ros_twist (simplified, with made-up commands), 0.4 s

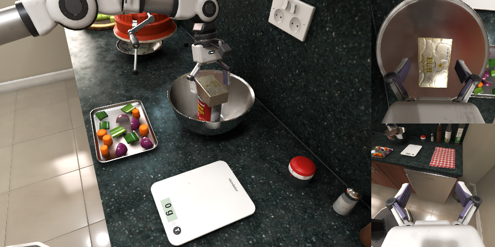R 546 -278 275, 48 80 -37, 86 -50 4, 96. L 606 678 137, 25 -25 -94, -70 -71 0, 96. Camera 761 77 581, -27 67 -69, 93 36 0

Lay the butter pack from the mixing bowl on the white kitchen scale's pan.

right_twist: {linear: {x: 0.000, y: 0.000, z: 0.000}, angular: {x: 0.00, y: 0.00, z: 0.00}}
right_gripper: {position: 0.096}
left_twist: {linear: {x: 0.002, y: -0.001, z: -0.002}, angular: {x: 0.00, y: 0.00, z: -0.02}}
left_gripper: {position: 0.059}
